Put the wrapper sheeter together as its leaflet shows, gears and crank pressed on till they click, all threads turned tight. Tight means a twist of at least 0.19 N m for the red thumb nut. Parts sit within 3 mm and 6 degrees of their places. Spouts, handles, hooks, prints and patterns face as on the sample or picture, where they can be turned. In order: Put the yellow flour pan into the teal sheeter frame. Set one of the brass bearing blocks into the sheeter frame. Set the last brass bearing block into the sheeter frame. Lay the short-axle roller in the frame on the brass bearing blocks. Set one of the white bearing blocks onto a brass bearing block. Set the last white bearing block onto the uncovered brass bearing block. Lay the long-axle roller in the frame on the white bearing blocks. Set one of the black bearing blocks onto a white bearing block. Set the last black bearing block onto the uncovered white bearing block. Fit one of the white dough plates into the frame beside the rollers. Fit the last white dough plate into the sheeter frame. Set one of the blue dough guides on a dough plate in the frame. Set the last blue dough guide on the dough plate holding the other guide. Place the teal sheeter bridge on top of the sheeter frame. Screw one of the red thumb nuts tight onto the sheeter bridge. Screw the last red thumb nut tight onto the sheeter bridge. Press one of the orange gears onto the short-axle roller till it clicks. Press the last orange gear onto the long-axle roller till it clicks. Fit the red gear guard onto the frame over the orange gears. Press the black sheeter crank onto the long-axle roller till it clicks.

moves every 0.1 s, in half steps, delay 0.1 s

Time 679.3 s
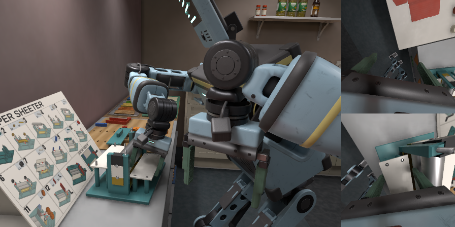C515 R483598430474597504405474516076e468529498 L526558344500600500414500551110e592534319

R504486500
R510480498
R514478498
R510486498
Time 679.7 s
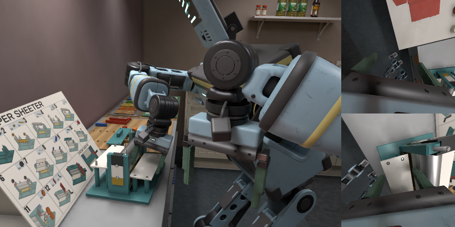C515 R485595430474597504405474516076e469528498 L526558344500600500414500551110e592534319

hold
R500500500
hold
hold
R503492499
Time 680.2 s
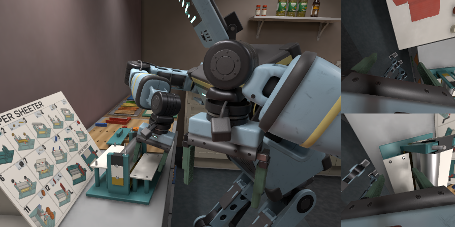C515 R486593429474597504405474516076e469527497 L526558344500600500414500551110e592534319

R504484500
R507466499
R507448499
R507430499
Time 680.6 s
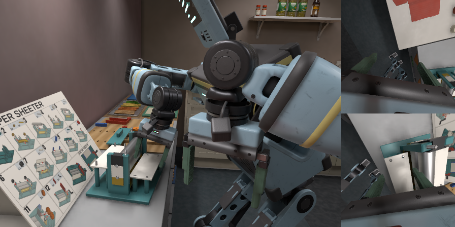C515 R487588429474597504405474516076e469525497 L526558344500600500414500551110e592534319

R503422504500500500460
R492428516499504502460e506454520
R483442532497508501460
R470460554496512503472
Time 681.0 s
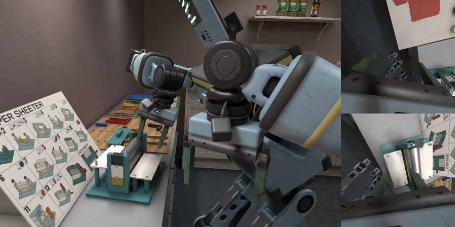C515 R487572431474596504405473518053e470516499 L526558344500600500414500551110e592534319

R459478573495518502500
R453490586494522504500
R452494592494524504500
R451496594494524504500
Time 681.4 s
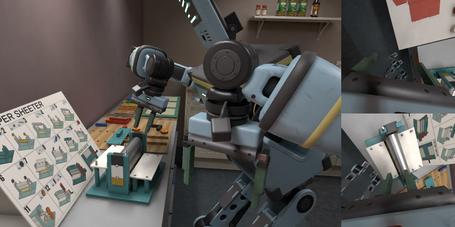C515 R476567450472596503410473534033e468514522 L526558344500600500414500551110e592534319

R449496593492524503500
R449496593492524503500e516504607
R449496593494524504500e522506603
R449498593494524504500
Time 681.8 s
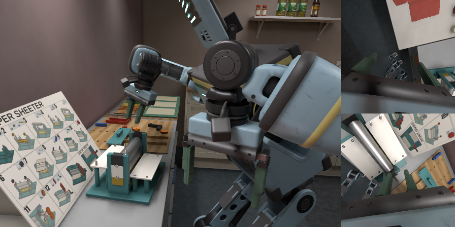C515 R467566468470596502417473549033e469515540 L526558344500600500414500551110e592534319

R451504594494524504500
R450512591494524504500
R451520590492524503500
R452528588492524503500e544530580
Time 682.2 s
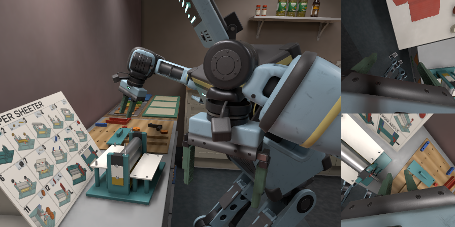C515 R456568488469595503428475565033e476521562 L526558344500600500414500551110e592534319

R454534589492524503500e548530576
R452536588492524503500e548534567
R451536590491524505500e551534561
R451536590493522506500e551528555
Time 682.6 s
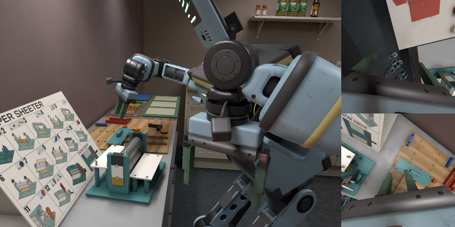C515 R444576510467594502444479580033e489530582 L526558344500600500414500551110e592535319

R453534591491524505500e550522548
R454536589492524503500
R452536588492524503500
R452536588491524505500
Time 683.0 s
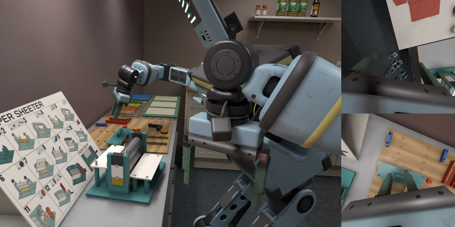C515 R435583528465594502457482589033e497533589 L526558344500600500414500551110e592535319

R452536588491522505500
R451536590491522505500
R452536588489524504500
R452536588489524504500
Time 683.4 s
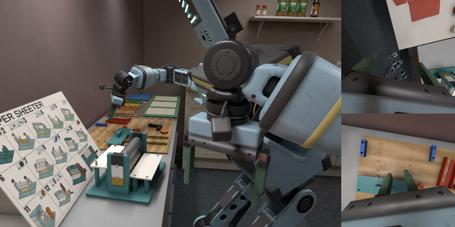C515 R423592550463593502476489596033e505538595 L526558344500600500414500551110e592535319

R452536588490524502500
R452534588492522503500
R453534586491522505500e498502499
R458532580491522505500e489498495
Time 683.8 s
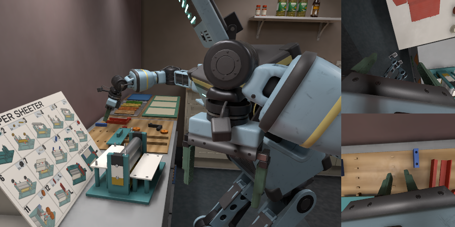C515 R412600569461592501493496600033e505540595 L526558344500600500414500551110e592534319

R463526569492518503500e488502492
R472520549495512502500
R484512530497508501500
R492504512499504502500
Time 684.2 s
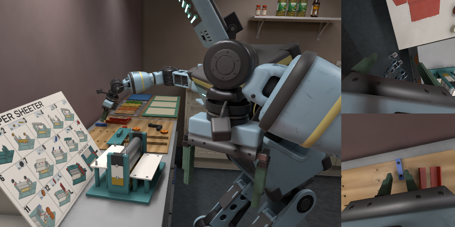C515 R406605580460592501503500600033e503540594 L526558344500600500414500551110e592534319

hold
R500500500
hold
R500502500
R498506499
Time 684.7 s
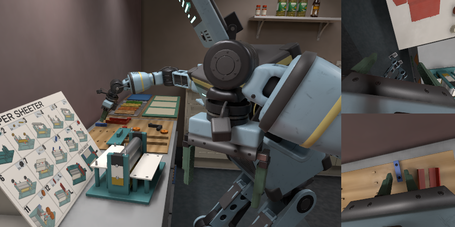C515 R406605581460591502504500600033e503540594 L526558344500600500414500551110e592534319

R498512499502500501500
R494520499
R491526500
R493524501
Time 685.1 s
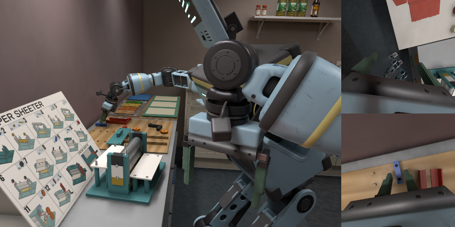C515 R405608581459591502504499600033e502541593 L526558344500600500414500551110e592534319

R494516499
hold
hold
R500500500500500500478
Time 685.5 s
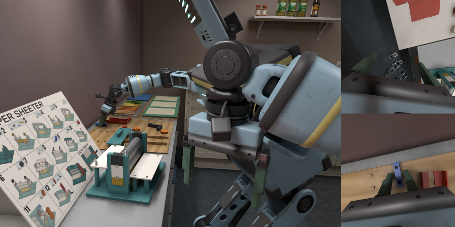C515 R404611581459591502504499600033e500542592 L526558344500600500414500551110e592534319

hold
hold
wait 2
R502500501500500500494
R502500501500500500504
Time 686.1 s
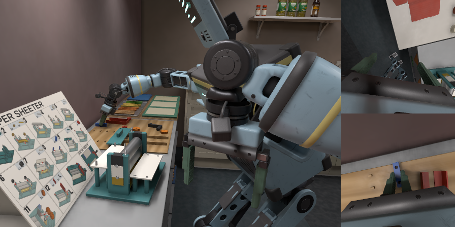C515 R404611581459591502504499600015e500542592 L526558344500600500414500551110e592534319

R499500502
hold
hold
hold
R501492498500498500500
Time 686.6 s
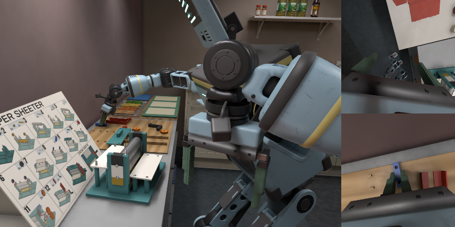C515 R404611581459591502504499600015e500542592 L526558344500600500414500551110e592534319

R502482496
R504470491503494499500
R509464482504486495500
R513466468508478493500
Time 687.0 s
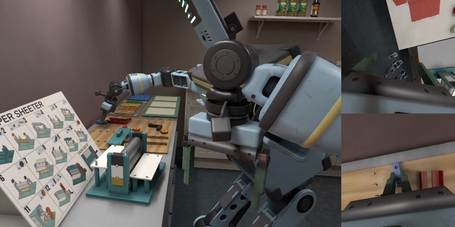C515 R405605579460592502498498600015e501541593 L526558344500600500414500551110e592534319

R519472460511472492500
R520474454511468490500
R522476453510466487500
R521478450510464489500
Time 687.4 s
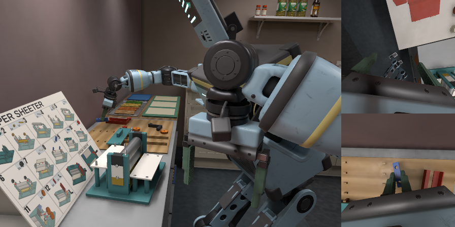C515 R408600571466594501479491597015e501539593 L526558344500600500414500551110e592534319

R521480450510464489500
R523480451510464489500
R523478451510464489500e490484493
R523478451507464490500
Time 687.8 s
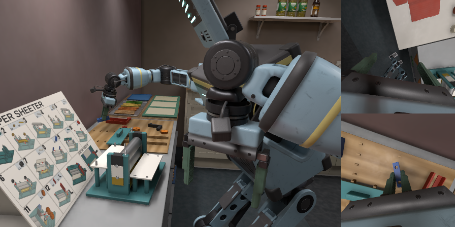C515 R413595560473596500452487587015e499538591 L526558344500600500414500551110e592534319

R521478450507464490500
R523478451507464490500
R522478453507464490500
R521478450505462489500
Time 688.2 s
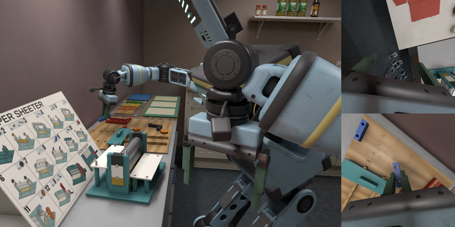C515 R419590548482598499427487567015e495535588 L526558344500600500414500551110e591535319

R521478450503464488500
R523478451502464490500
R522478453502462490500
R522478453502462490500
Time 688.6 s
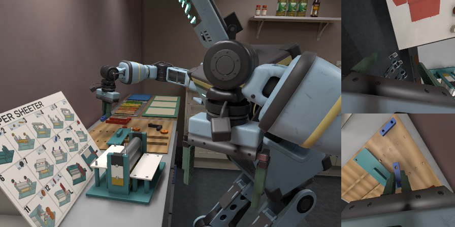C515 R423586539489599498412491547015e492534586 L526558344500600500414500551110e591535319

R521478450502464490500
R521478450502464490500
R523478451501462489500e479486479
R523478451498462490500e482484478
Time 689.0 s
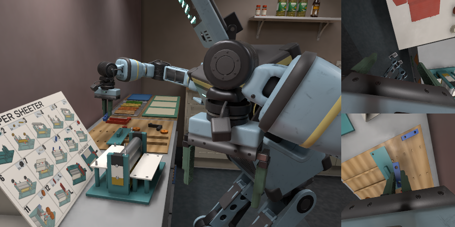C515 R428581528497600498402497520015e488532581 L526558344500600500414500551110e591535319

R523478451498464490500e482488476
R522478453498464490500e481490475
R522476453498464490500e480488473
R520474452495462491500
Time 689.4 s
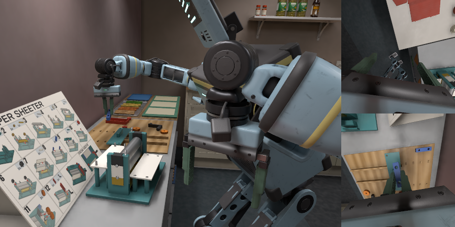C515 R433576517505600497400504492015e484529576 L526558344500600500414500551110e592534319

R521478450495462491500
R523478451495464491500
R523478451495464491500
R520478452493464492500
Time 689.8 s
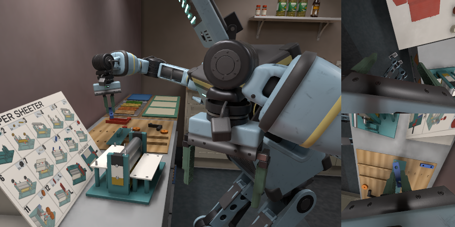C515 R438570505513599496408511461015e478526568 L526558344500600500414500551110e592534319

R520478452491464491500
R523480451492464489500
R523482451494464490500
R523486451493464492500e482492463
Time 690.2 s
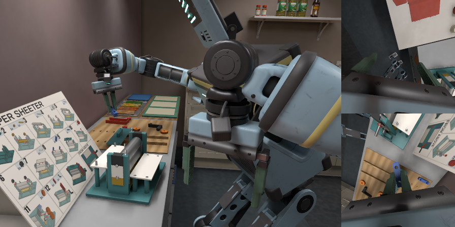C515 R443566495521598495424514437015e474526561 L526558344500600500414500551110e592534319

R523492451490464493500e485494466
R522498449488464492500e484498464
R522500449489466490500e484506464
R522500449488466492500
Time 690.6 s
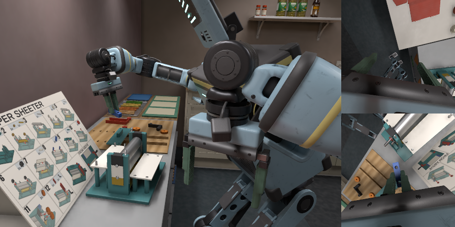C515 R448565485528596495441512420015e471525555 L526558344500600500414500551110e592535319

R524502449488466492500
R524502449486466491500
R524504449486466491500
R520510452487470494500
